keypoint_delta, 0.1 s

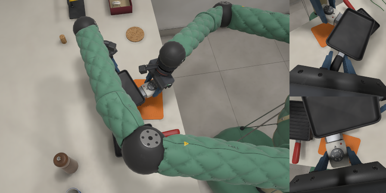R 64 913 438, -28 95 -14, -49 -1 87, 54. L -91 902 494, 42 82 -39, -67 0 -74, 31. Camera 1017, 4 92 40, 100 -4 0

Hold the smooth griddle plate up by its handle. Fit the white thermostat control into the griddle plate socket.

R492499496488500511503499496 L501502498531498527488497483
